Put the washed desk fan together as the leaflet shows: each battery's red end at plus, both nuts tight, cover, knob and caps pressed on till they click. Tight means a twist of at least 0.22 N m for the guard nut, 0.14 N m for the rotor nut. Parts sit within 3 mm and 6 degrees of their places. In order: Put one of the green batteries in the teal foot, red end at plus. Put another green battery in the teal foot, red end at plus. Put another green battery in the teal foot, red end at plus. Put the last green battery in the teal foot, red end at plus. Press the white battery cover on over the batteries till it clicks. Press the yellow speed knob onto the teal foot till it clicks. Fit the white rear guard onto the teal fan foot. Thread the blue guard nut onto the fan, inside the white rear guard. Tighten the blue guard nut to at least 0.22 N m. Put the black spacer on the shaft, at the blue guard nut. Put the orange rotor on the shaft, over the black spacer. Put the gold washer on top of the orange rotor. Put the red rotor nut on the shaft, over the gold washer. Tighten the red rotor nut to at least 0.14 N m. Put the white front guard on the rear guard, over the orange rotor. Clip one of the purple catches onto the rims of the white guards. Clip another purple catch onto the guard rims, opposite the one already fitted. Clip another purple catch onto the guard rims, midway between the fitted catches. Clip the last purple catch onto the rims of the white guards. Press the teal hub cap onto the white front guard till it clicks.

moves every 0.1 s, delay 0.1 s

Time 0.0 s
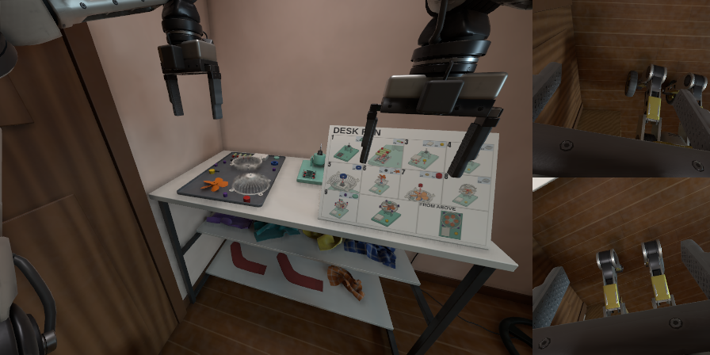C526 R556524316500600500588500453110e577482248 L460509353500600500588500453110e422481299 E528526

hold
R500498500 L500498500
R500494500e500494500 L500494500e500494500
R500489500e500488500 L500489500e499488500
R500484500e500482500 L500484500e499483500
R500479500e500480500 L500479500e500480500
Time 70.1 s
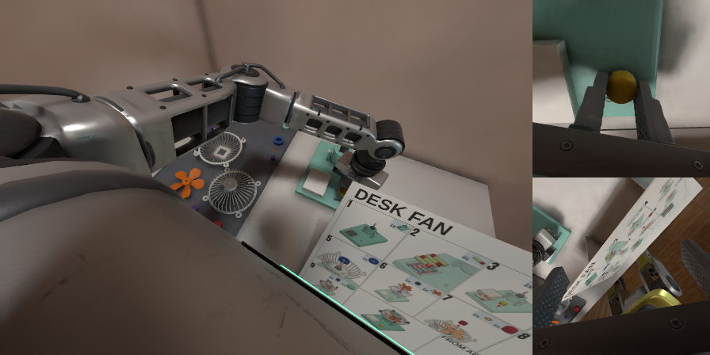C557 R594512258500600500538500408110e608481191 L557614314500600500573500431027e488544327 E532557

hold
hold
L500502500
L500504500
L499506500
L500507500
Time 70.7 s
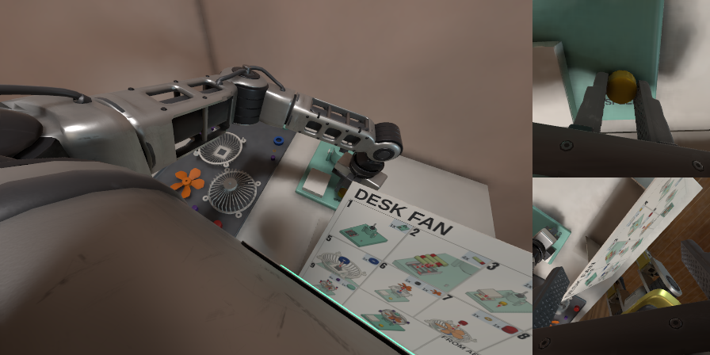C557 R594512258500600500538500408110e608481191 L557616314500600500573500431027e488545327 E532557

L500507501
L500510501
hold
L499509500
L499505501
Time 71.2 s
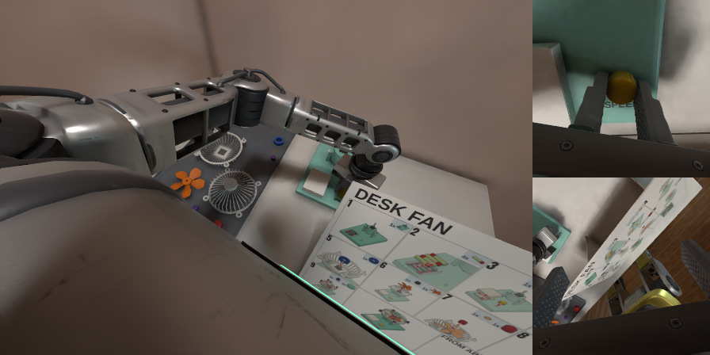C557 R594512258500600500538500408110e608481192 L557617314500600500572500431027e488546327 E532557

L499502501
L499499501
L500497501
hold
L500497501
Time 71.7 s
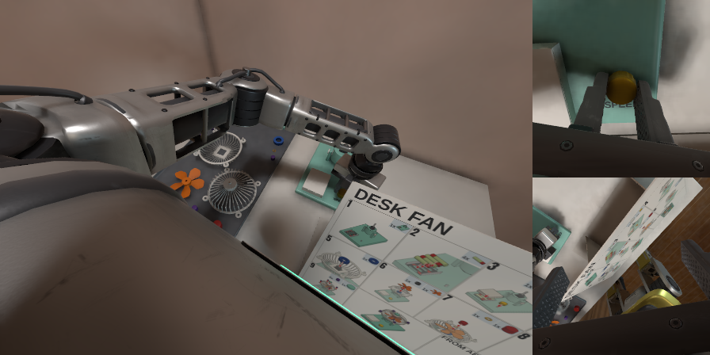C557 R594512258500600500538500408110e608481191 L557617314500600500572500431027e488546327 E532557

hold
hold
L500500500
hold
hold
hold
L500500500
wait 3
L500500500500500500511
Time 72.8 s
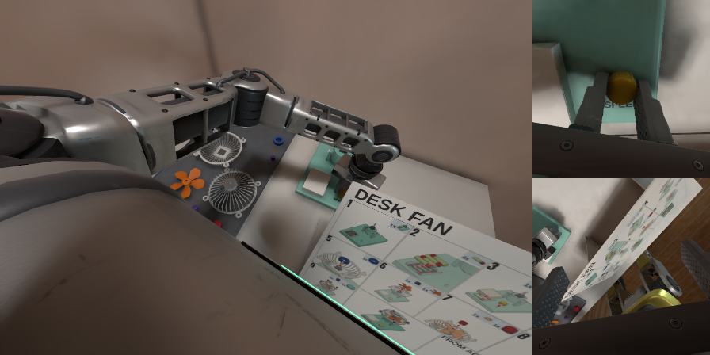C557 R594512258500600500538500408110e608481191 L557617314500600500573500431027e488546327 E532557

hold
hold
L499495500
L499488501
L493483506500499500500
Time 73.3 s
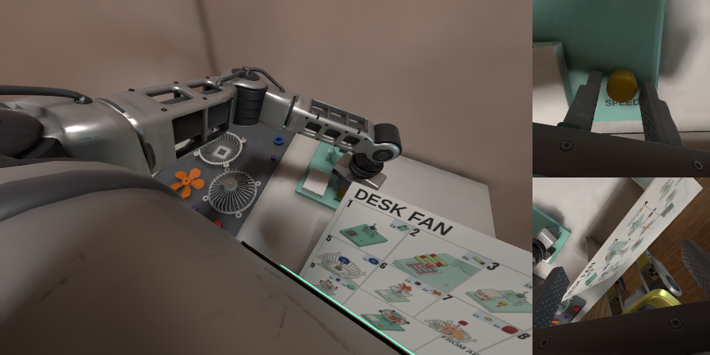C557 R594512258500600500538500408110e608481191 L557614314500600500573500431038e487544328 E532557

L483481513500497500478
L470485524500496500500
L458492533499495500500
L451496538499494501500e449491517
L449498539500493501500
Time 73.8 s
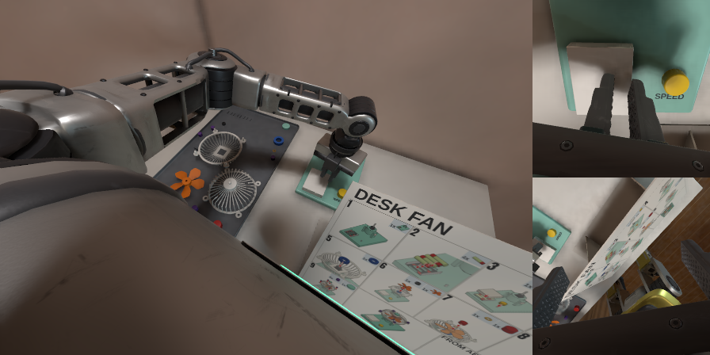C557 R594512258500600500538500408110e608481191 L542608326500600500577500436016e474541334 E532557

L448498537500493500500
L446499534500493500500
L443498529500493501500
L441498522500493501500e446490495
L439498517500493500500e444489490
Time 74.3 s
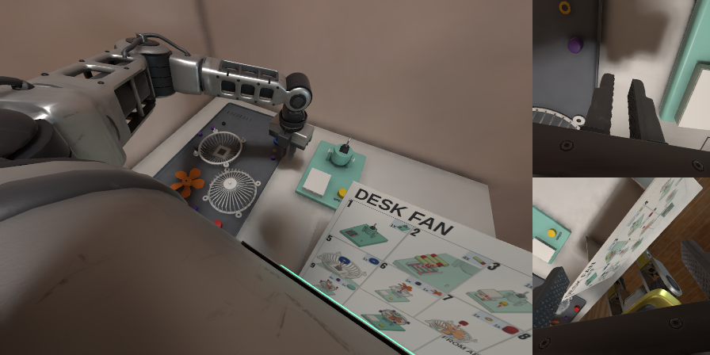C557 R594512258500600500538500408110e608481191 L512607344500600500585500447016e445538337 E532557

L437498515500494500500e444489485
L439499514500494501500e449489482
L444500513500494501500
L457501510499495500500
L472502506499497500500
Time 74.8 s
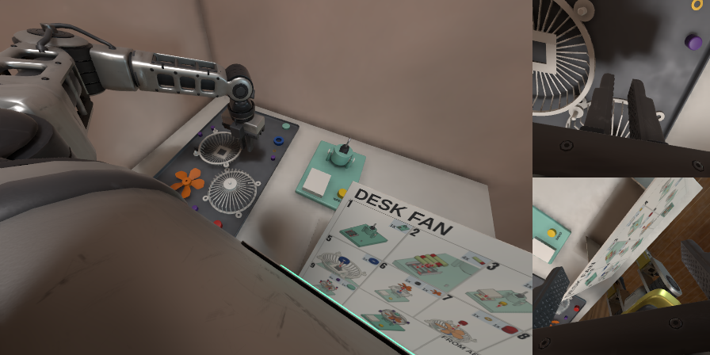C557 R594512258500600500538500408110e608481191 L479606352500600500591499458016e414531328 E532557

L486502503500498501500
L495502501
hold
hold
hold
L500505500
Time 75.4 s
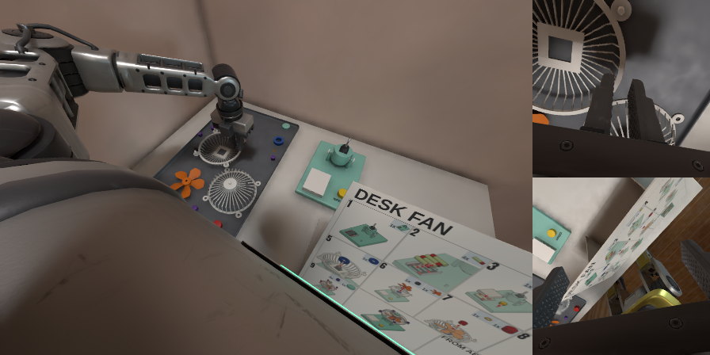C557 R594512258500600500538500408110e608481191 L475607353500600500591500459016e411531326 E532557

L500511500
L499516500
L499517501
L500514500
L501509500
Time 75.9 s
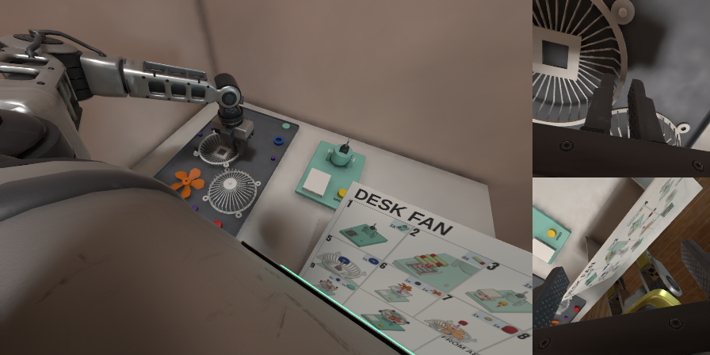C557 R594512258500600500538500408110e608481191 L475613353500600500591500460016e413533327 E532557

L500505500
hold
hold
L500500500500500500484
hold
